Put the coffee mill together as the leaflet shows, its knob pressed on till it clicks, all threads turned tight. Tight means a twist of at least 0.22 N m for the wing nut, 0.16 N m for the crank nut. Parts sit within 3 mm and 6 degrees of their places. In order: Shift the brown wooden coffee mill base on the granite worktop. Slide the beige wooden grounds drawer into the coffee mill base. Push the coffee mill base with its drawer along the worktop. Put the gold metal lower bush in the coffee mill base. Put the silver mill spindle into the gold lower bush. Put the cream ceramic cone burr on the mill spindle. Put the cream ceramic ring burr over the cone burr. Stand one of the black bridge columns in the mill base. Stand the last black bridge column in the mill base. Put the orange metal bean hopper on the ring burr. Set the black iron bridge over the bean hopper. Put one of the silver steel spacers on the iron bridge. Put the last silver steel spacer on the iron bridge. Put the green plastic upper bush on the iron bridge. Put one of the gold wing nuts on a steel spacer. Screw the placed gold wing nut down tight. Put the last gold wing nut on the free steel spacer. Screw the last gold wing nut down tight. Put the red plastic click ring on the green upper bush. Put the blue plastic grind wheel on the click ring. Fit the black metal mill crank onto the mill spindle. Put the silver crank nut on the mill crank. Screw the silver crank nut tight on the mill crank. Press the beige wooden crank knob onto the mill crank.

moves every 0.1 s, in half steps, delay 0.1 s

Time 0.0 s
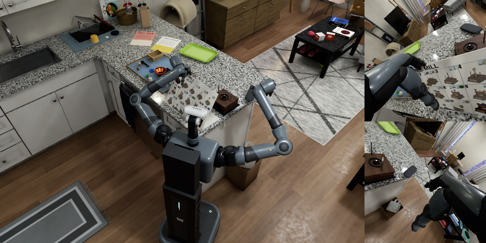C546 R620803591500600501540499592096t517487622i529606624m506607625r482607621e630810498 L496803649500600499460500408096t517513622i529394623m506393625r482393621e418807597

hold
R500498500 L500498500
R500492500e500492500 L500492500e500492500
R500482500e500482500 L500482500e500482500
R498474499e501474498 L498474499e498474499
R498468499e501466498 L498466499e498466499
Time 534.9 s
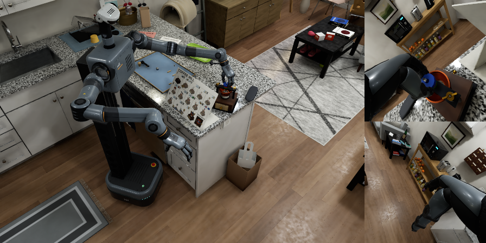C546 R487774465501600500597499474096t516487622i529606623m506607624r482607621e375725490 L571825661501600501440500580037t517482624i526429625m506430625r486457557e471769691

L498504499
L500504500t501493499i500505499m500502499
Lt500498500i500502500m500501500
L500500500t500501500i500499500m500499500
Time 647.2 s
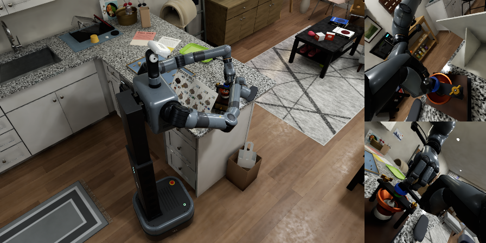C546 R589821651504582557505442582000t517537623i524548623m506556625r486543556e553784522 L572820660499600500460499592022t517474623i525437624m506433624r487459559e484774657

L500498500500398500500t501493498
L501500496500394500500t502494498e414522533
L502500494498398499500t502494498e436530515
L503500497500396497500t502494499i500502499e461544497
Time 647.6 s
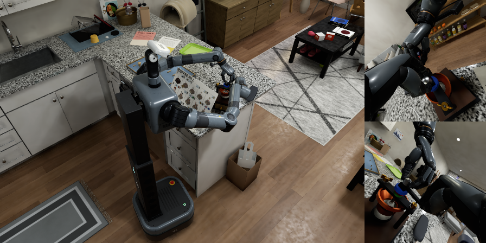C546 R589821651504582557504443582000t517537623i524548623m506556625r486543556e553784522 L571820660498600500408499539020t517472622i525436624m506433624r487459559e465781667

L504500501501394498500t502494499
L504500501503392500500
L504502501502392501500t501499501i500497501m500500501r500501505
L502502504502392501500t499499500i500498501m500502500r500501508
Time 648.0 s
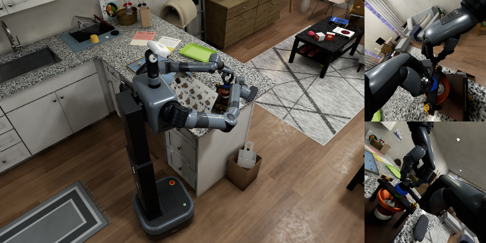C546 R589821651504582557505443582000t517537623i524548623m506556625r486543556e553785522 L571820659499600499408499461018t518469622i525437623m506432624r487459559e460789665

L500502503502392501500t499493498i500502499m500506498r500500505
L502502501504424501500t500485496i499508498m500508497r500499499
L503500503t502484495m500508497r500500497
L502500504502526501500m500509497r500500497
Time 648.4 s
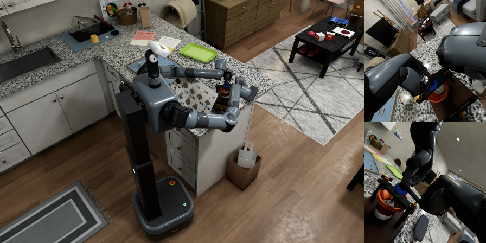C546 R589821651504582557505442582000t517537623i524548623m506556625r486543556e553785522 L572820659500600499448499414017t516468622i525437624m506434624r487459563e471794657

L502500504500576500500t503489497i500504499m500507498r500500497
L502500504500600500500t503487497i500505499
L502500504500608500500t501485495i500506498m500507497r500500497
L503500503500610500500t500483495i499507498m500507497r500499497
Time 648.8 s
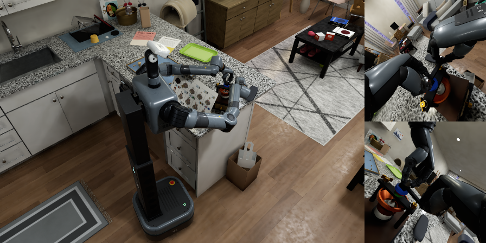C546 R589821651504582557504443582000t517536623i524548623m506556625r486543556e553785522 L571820660499600499410499456016t519468623i525437624m506436624r487459560e464792662

L504500501500608500500
L504500501498606499500
L504500501498606499500r500499499
L506498499498606499500
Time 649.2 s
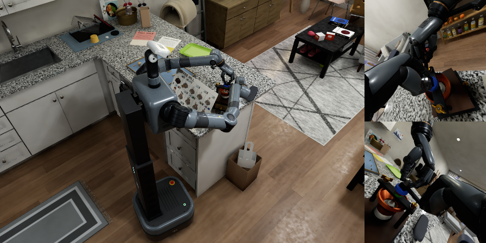C546 R589821651504582557504443582000t517536623i524548623m506556625r486543556e553785522 L571820660499600500406499534015t519468623i525438624m506436624r487458557e461785667

L507498498498608499500t500484495
L508500496498602499500t500492498i500503499m500503499
L509500495497590500500t499500500i500499500m500499500r500501500
L508498493497576500500t498501500m500498500
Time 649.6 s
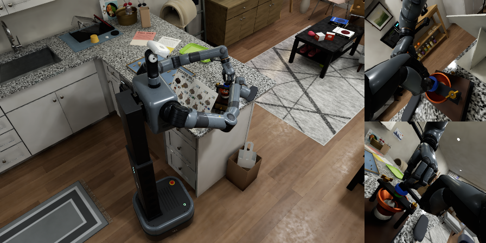C546 R589821651504582557504443582000t517536623i524548623m506556625r486543556e553784522 L571820661500600500455500589015t521469623i525438624m506437624r486457557e477778661

L508500493500526500500t497501499i500497500m500497500
L505500497500464500500t498499499
L500498500500430500500m500499500
L497498500500412500500t499495499e407536548
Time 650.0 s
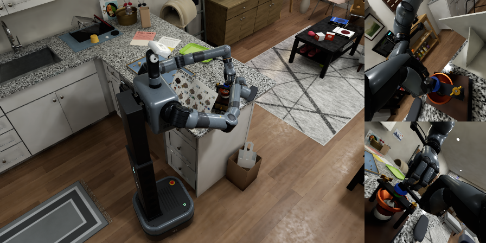C546 R589821651503582557504442582000t517537623i524548623m506556625r486543556e553784523 L572820660500600500457500590024t519475624i525435624m506434624r487458557e483775658

L498500499500400500500t500495499
L501502496500396500500
L501500496500396500500t501495499
L503500497501398498500
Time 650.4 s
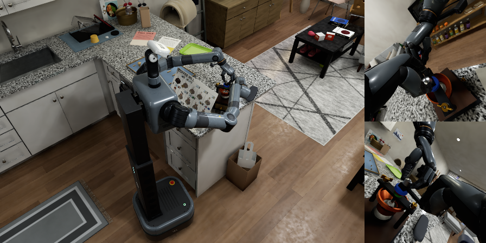C546 R589821651504582557504443582000t517536623i524548623m506556625r486543556e553784522 L572820660499600500407499536023t517473623i525435624m506434624r487458557e464782667

L503502500501398498500
L503502500501396498500t502495499
L504502501501394498500t500499500i500498501m500500501r500501508
L504502501502392501500t499502501i500502501m500503501r500501510
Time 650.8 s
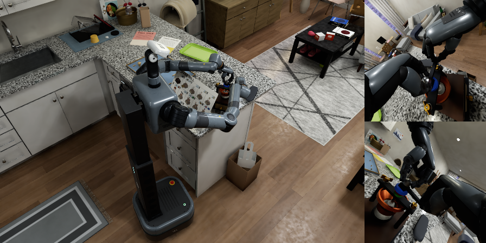C546 R589821651504582557504443582000t517536623i524548623m506556625r486543556e553784522 L571820660500600499408499460020t518471623i525435624m506434624r487458557e460787666

L504500501502394501500m500504501
L502502501502428501500i500504500m500504500
L500502500503474503500t500494498i500501499m500502498
L499504502503530503500t501486496i500504498m500506496r500500497
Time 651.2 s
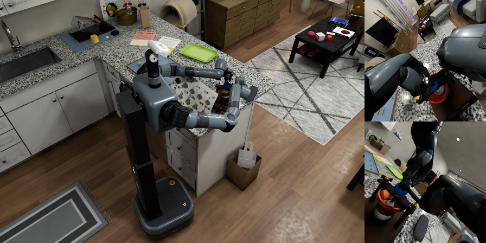C546 R589821651504582557505442582000t517537623i524548623m506556625r486543556e553784523 L572820660501600499448499414020t517473624i525437625m506435625r487459566e471791658

L499502502502580501500t501481494i500506498m500509496
L497500503500602500500r500500497
L499498504500608500500i500506499m500509497r500500497e450470539
L502498504500608500500t498487496i500506498m500511496r500500497
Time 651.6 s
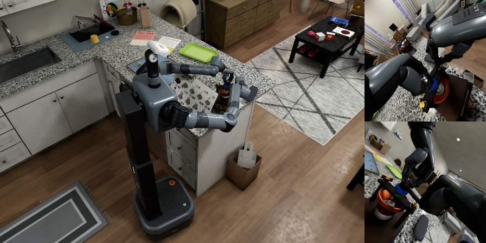C546 R589821651504582557505443582000t517536623i524548623m506556625r486543556e553784522 L572821659499600500409499458014t519467622i525439624m506435624r487459563e463790663

L502498504498604499500r500500497
L503498503498604499500m500510496r500500497
L503498503498604499500
L506498502498604499500t498486495i500503499r500499497
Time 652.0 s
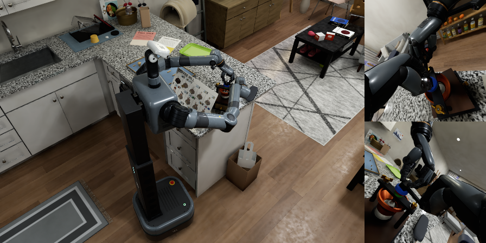C546 R589821651504582557505443582000t517536623i524548623m506556625r486543556e553784522 L571821660499600500406499534013t519468623i525441623m506436624r487459559e460782668

L507498501497608500500
L508498499497602500500t498493498i500501500m500504499r500500499
L508498496498588499500t499500500i500499500m500499500r500501502
L507498495498576499500t498501500m500498500
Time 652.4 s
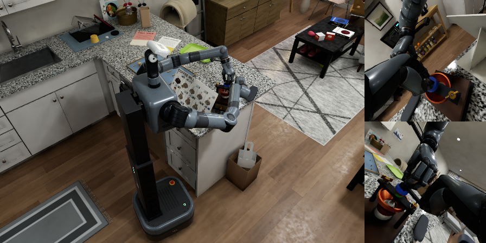C546 R589821651504582557505443582000t517536623i524548623m506556625r486543556e553784522 L571821661499600500455500589013t522469623i525441623m506437624r487459557e477776662

L508498496500526500500t497501500i500498500m500497500
L510498498502466501500i500498500m500497500
L506500502500432500500t495498499
L503500503498412499500t494497499
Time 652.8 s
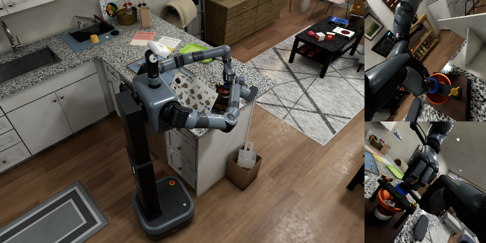C546 R589821651504582557504443582000t517536623i524548623m506556625r486543556e553784523 L571820660499600500457499590020t523473623i525439623m506434624r487459559e483774659

L504500501500398500500t495497499e405526544
L504500498500396500500t496497499
L503500497500398500500t498496499e441536509
L503500497498398499500
